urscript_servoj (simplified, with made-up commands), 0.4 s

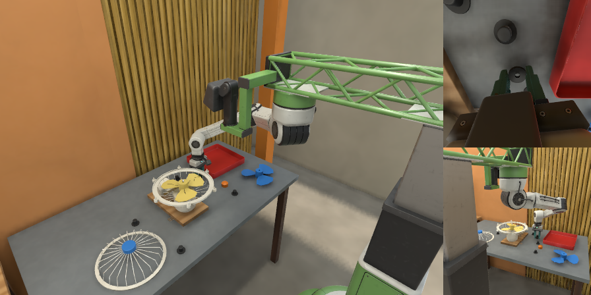R joints 37 79 -114 73 -94 64 -150, 850 12 34, 0 0 -100, 15 -99 0, 30. Torso joints 449. Base. Camera -92 765 873, 62 -62 -48, -71 -71 -1
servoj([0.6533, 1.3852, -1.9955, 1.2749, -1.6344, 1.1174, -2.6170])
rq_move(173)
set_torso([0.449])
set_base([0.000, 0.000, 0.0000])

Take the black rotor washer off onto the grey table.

servoj([0.6375, 1.3471, -2.0110, 1.2265, -1.6475, 1.0901, -2.6351])
rq_move(132)
set_base([0.000, 0.000, -0.0001])
